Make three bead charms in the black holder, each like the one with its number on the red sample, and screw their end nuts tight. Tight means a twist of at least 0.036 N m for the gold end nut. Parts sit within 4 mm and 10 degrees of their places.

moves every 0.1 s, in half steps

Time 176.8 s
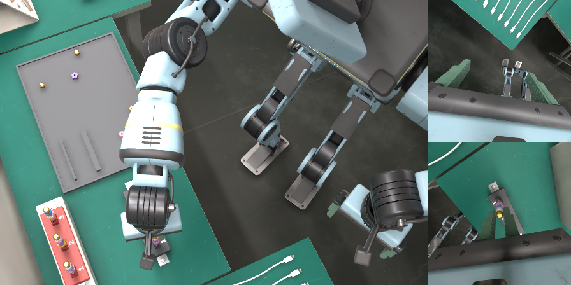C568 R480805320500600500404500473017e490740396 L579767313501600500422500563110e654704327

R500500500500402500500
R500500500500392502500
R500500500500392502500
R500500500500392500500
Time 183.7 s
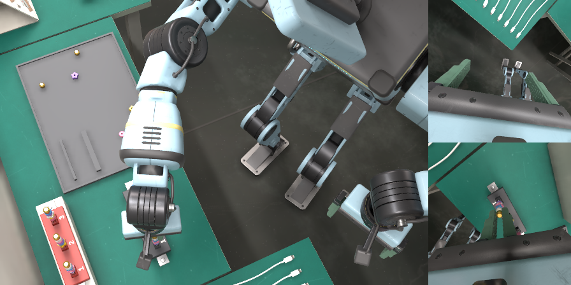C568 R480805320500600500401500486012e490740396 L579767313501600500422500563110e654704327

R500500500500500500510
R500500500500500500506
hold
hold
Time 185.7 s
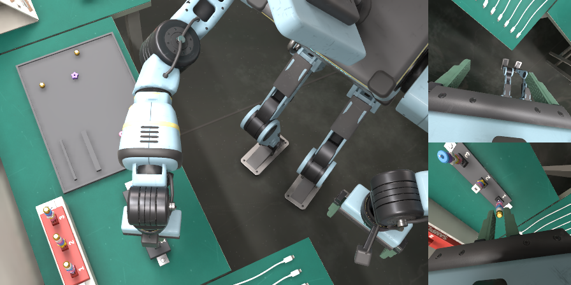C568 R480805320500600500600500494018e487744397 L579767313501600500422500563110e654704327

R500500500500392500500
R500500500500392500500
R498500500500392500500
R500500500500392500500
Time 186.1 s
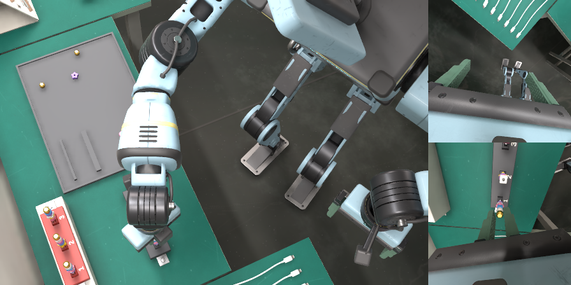C568 R480805320500600500564500577018e486746397 L579767313501600500422500563110e654704327

R500500500500392500500
R500500500502392500500
R500500500500392502500
R502500500500390502500
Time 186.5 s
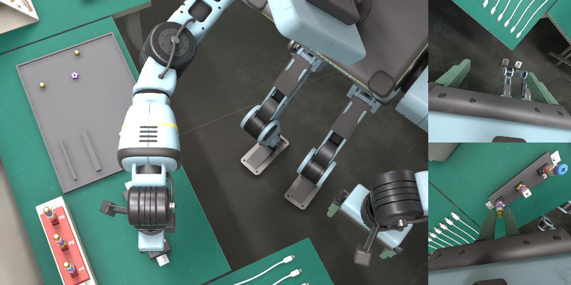C568 R480805320500600500487500599018e486747397 L579767313501600500422500563110e654704327

R500500502500390500500
R500500500500392500500
R498500500500398500500
R500502500502408500500
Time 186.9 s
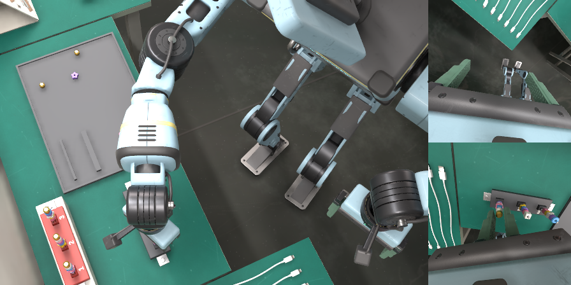C568 R480805320500600500420500560018e485748397 L579767313501600500422500563110e654704327

R502502500502434500500e507496496
R502500499500470500500
hold
hold
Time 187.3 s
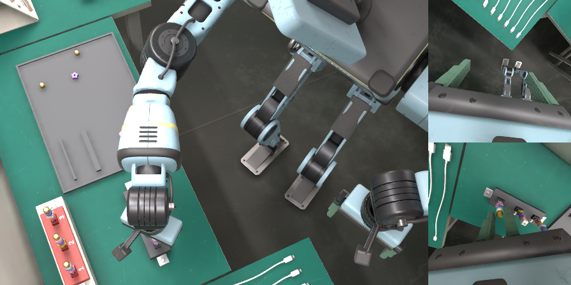C568 R480805320500600500409500541018e486748397 L579767313501600500422500563110e654704327

R500500500500502500493
hold
R500500502500500500495
hold
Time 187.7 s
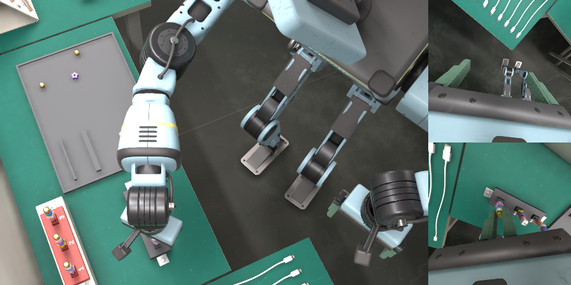C568 R480805320500600500409500542012e486748397 L579767313501600500422500563110e654704327

hold
hold
R500500500500524500500
R498500500500568500500
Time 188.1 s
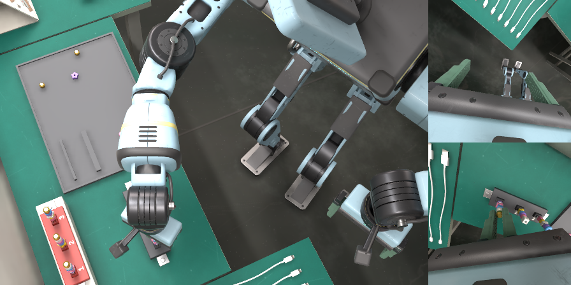C568 R480805320500600500412500548012e486748397 L579767313501600500422500563110e654704327

R500500500500598500500
R500500500500608500500
R500500500500610500500
R500500500500608500500
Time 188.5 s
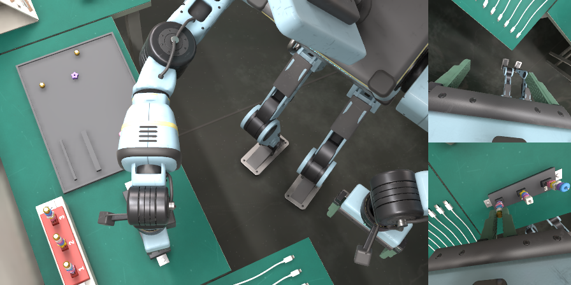C568 R480805320500600500483500599012e486747397 L579767313501600500422500563110e654704327

R500500500500608500500
R500500500500608500500
R500500500500608500500
R500500500500610500500
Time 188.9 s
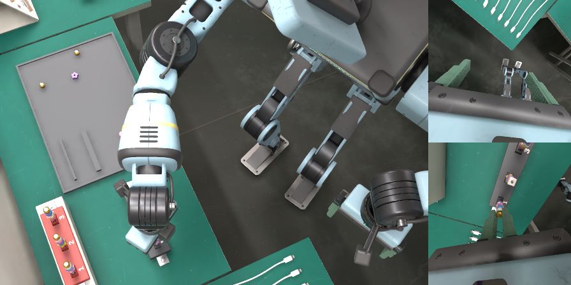C568 R480805320500600500561500579012e486747397 L579767313501600500422500563110e654704327

R500500500500610500500
R500500500498608500500e500488500
R500500500498608500500
R500500500500608498500
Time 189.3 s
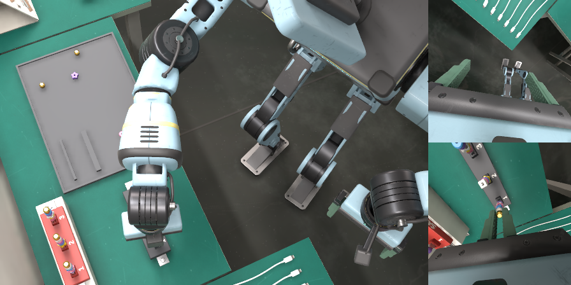C568 R480805320500600500600500509012e487745397 L579767313501600500422500563110e654704327

R500500500500608498500
R500500500500608500500
R500498500500608500500
R500500500500610500500
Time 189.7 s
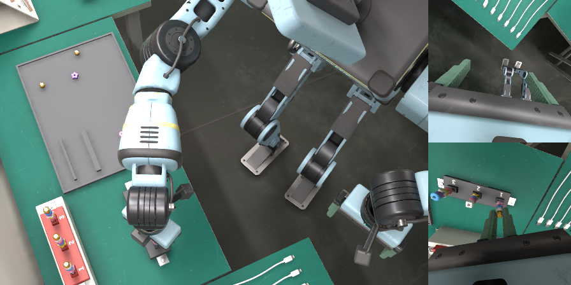C568 R480805320500600500574500432012e487744396 L579767313501600500422500563110e654704327

R500500500500610500500
R500500500500608500500
R500500500500608500500e504486499 Le498500500
R500500500498608500500
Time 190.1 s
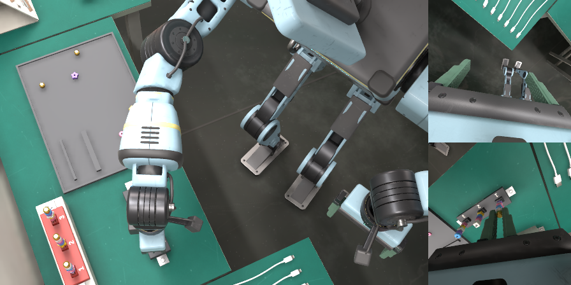C568 R480806320500600500510500401012e488743396 L579767313501600500422500563110e654704327

R500500500500608500500
R500500500500610500500
R500500500500610500500
R500498500498608500500
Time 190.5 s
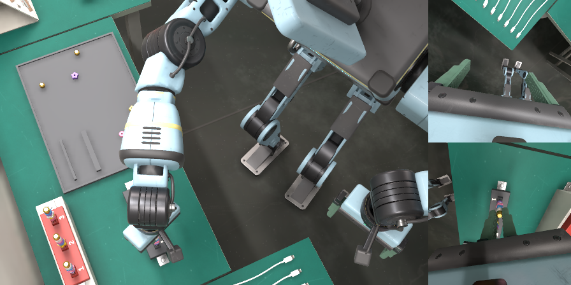C568 R480806320500600500433500426012e489741396 L579767313501600500422500563110e654704327

R498498500498602500500
R498500500500592498500
R500500500500566500500
R500500500500530500500
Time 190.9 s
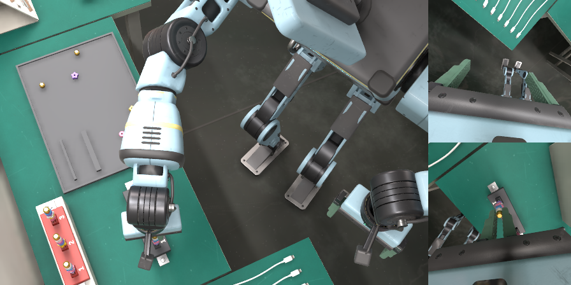C568 R480805320500600500401500485012e490740396 L579767313501600500422500563110e654704327

R500500500
hold
hold
R500500500500498500510
R500500500500500500506
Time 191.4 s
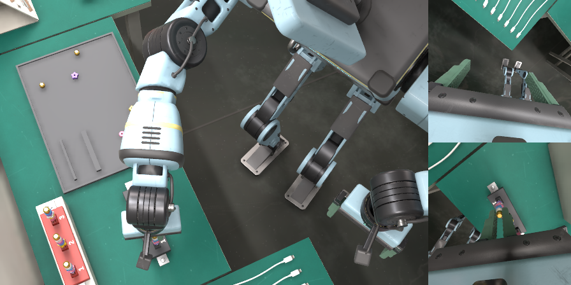C568 R480805320500600500401500485014e490740396 L579767313501600500422500563110e654704327

hold
hold
R500500500500474500500
R500500500500430502500
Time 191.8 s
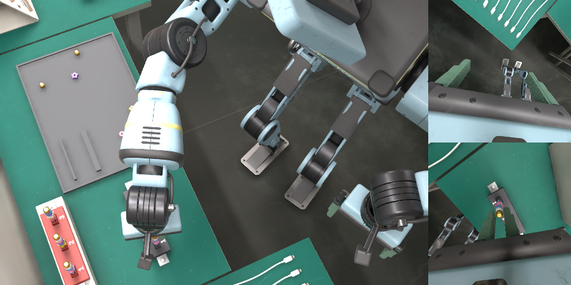C568 R480805320500600500402500478018e490740396 L579767313501600500422500563110e654704327

R500500500500402500500
R500500500500392500500
R500500500500392500500
R500500500500392502500
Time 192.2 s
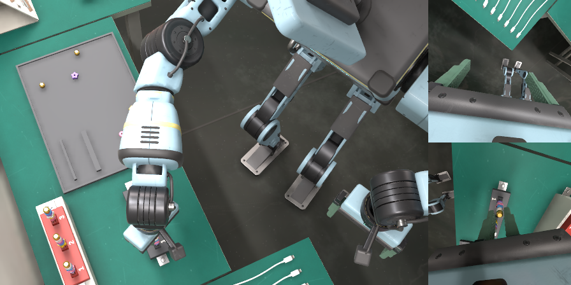C568 R480805320500600500447500415018e488742396 L579767313501600500422500563110e654704327

R500500500500392502500
R500500500500390500500e503502497
R500502500500390500500
R500500498500392502500
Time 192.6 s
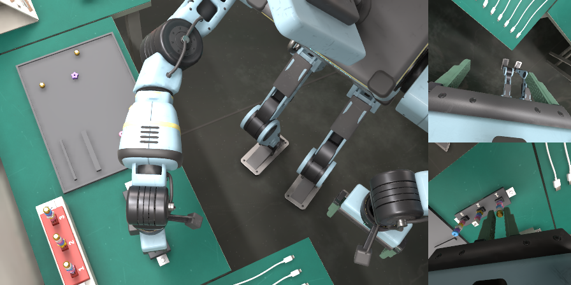C568 R480805320500600500527500404018e488743397 L579767313501600500422500563110e654705327

R500500500500392502500
R500500500500392500500
R500500500500392500500
R500500500500392500500
